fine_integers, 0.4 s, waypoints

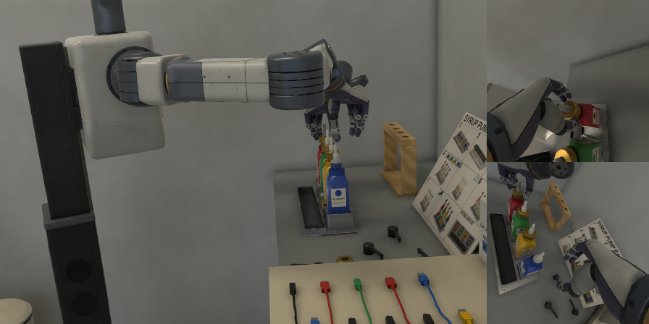R 560 -180 273, 0 0 -100, 94 33 0, 49, tips 15 15 124, 24 79 125, 6 79 125, -10 40 66, -21 39 59. L 669 137 189, 0 1 -100, 14 -99 -1, 46, tips 15 -16 124, 24 -78 125, 6 -77 125, -10 -40 66, -22 -39 59. Base. Camera -142 -1372 587, 32 91 -26, 93 -36 -9
56018,-17962,27269,18134,25614,-3,4929,1486,1466,12440,2359,7870,12538,606,7919,12548,-962,4012,6600,-2133,3936,5933,66903,13678,18941,-31270,-2125,15,4627,1502,-1609,12420,2358,-7773,12494,643,-7699,12480,-984,-4030,6566,-2151,-3891,5938,0,0,0

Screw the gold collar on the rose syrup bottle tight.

56043,-18015,27246,18139,25615,1,4910,1487,1477,12442,2355,7863,12539,604,7996,12539,-965,4024,6593,-2086,3937,5857,66958,13680,18943,-31285,2277,92,1814,1509,-2500,12391,2366,-6870,12508,645,-6863,12451,-987,-4037,6555,-2099,-3923,5950,2,6,2
